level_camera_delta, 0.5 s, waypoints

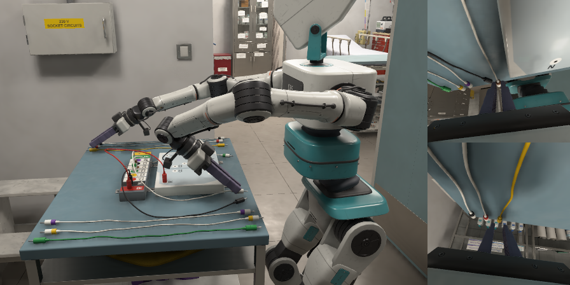R -485 486 1442, -84 53 -6, 7 0 -100, 23. L 57 487 1020, 73 68 -1, 1 0 100, 13. Base. Camera 523, 0 32 95, 100 2 0

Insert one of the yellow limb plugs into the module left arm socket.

R501500500 L498401531482537565487 B500500500
